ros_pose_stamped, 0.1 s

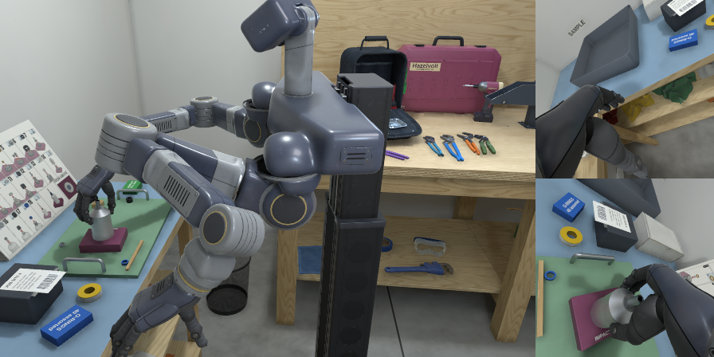R 548 -153 106, 0 -1 -100, 71 70 0, 49, tips 14 14 125, 24 79 125, 6 78 126, -10 41 58, -21 40 53. L 296 406 183, 0 0 -100, -100 0 0, 96, tips 15 12 123, 21 -106 124, 4 -106 125, -13 -107 122, -28 -104 102. Base. Camera 180 924 699, -8 -90 -42, -100 9 1
right_pose: {position: {x: 0.5475, y: -0.1528, z: 0.1056}, orientation: {x: 0.386, y: 0.923, z: -0.003, w: 0.003}}
right_gripper: {position: 0.0494}
right_thumb: {thumb_x: 0.0141, thumb_y: 0.0143, thumb_z: 0.1245}
right_index: {index_x: 0.0236, index_y: 0.0789, index_z: 0.1252}
right_middle: {middle_x: 0.0062, middle_y: 0.0784, middle_z: 0.1255}
right_ring: {ring_x: -0.0097, ring_y: 0.0407, ring_z: 0.0583}
right_little: {little_x: -0.0213, little_y: 0.0400, little_z: 0.0529}
left_pose: {position: {x: 0.2957, y: 0.4063, z: 0.1829}, orientation: {x: 0.707, y: -0.707, z: -0.001, w: 0.000}}
left_gripper: {position: 0.0960}
left_thumb: {thumb_x: 0.0151, thumb_y: 0.0120, thumb_z: 0.1231}
left_index: {index_x: 0.0211, index_y: -0.1057, index_z: 0.1242}
left_middle: {middle_x: 0.0040, middle_y: -0.1062, middle_z: 0.1253}
left_ring: {ring_x: -0.0125, ring_y: -0.1069, ring_z: 0.1215}
left_little: {little_x: -0.0281, little_y: -0.1044, little_z: 0.1022}
base: {forward: 0.0000, left: 0.0000, turn_left: 0.000}

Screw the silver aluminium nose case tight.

right_pose: {position: {x: 0.5467, y: -0.1519, z: 0.1049}, orientation: {x: 0.533, y: 0.846, z: -0.003, w: 0.002}}
right_gripper: {position: 0.0346}
right_thumb: {thumb_x: 0.0160, thumb_y: 0.0264, thumb_z: 0.1234}
right_index: {index_x: 0.0228, index_y: 0.0729, index_z: 0.1246}
right_middle: {middle_x: 0.0062, middle_y: 0.0723, middle_z: 0.1243}
right_ring: {ring_x: -0.0098, ring_y: 0.0410, ring_z: 0.0567}
right_little: {little_x: -0.0211, little_y: 0.0406, little_z: 0.0520}
left_pose: {position: {x: 0.2955, y: 0.4066, z: 0.1828}, orientation: {x: 0.707, y: -0.707, z: -0.001, w: 0.000}}
